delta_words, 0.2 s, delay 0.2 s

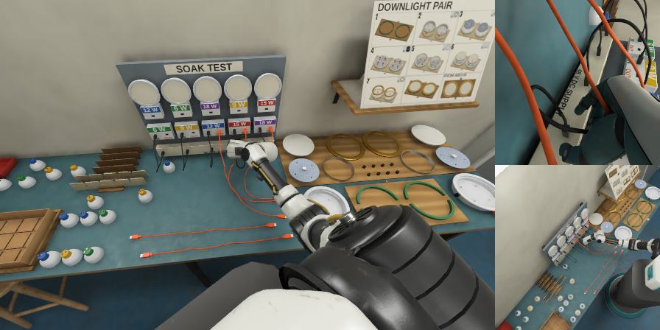R -53 653 640, -7 57 82, -99 3 -11, 27, tips 15 18 124, 15 76 125, 6 44 75, -10 40 66, -22 40 59. Base. Head -36 50. Camera 717, 0 77 64, 100 0 0

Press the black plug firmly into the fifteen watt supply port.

R right 2 up 11 near 18 tipaway 0t500500500i500500500m500500500r500500500l500499500 B500500500
